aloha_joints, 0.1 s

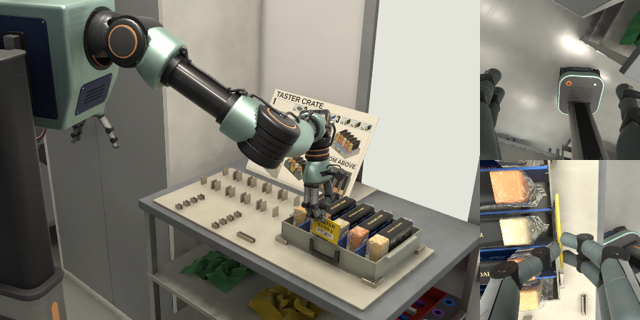R joints -12 61 92 52 -87 -154, 349 -572 141, -12 -16 -98, -92 40 5, 0, tips 0 -6 143, 12 8 145, -12 8 145. L joints 22 -4 88 -4 -110 90, 524 214 161, -1 0 -100, 0 -100 0, 126, tips 0 75 145, 12 -74 147, -12 -74 147. Torso joints 904. Base. Camera -911 -841 843, 86 33 -40, 36 -93 1
[0.379, -0.064, 1.536, -0.068, -1.921, 1.573, 1.00, 0.000, 0.075, 0.145, 0.012, -0.074, 0.147, -0.012, -0.074, 0.147, -0.205, 1.063, 1.607, 0.903, -1.514, -2.688, 0.00, 0.000, -0.006, 0.143, 0.012, 0.008, 0.145, -0.012, 0.008, 0.145, 0.904, 0.000, 0.000, 0.000]

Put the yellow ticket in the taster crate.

[0.379, -0.065, 1.536, -0.068, -1.921, 1.573, 1.00, 0.000, 0.075, 0.145, 0.012, -0.074, 0.147, -0.012, -0.074, 0.147, -0.195, 1.053, 1.593, 0.902, -1.518, -2.703, 0.00, 0.000, 0.012, 0.131, 0.012, -0.009, 0.137, -0.012, -0.009, 0.137, 0.904, 0.000, 0.000, 0.000]
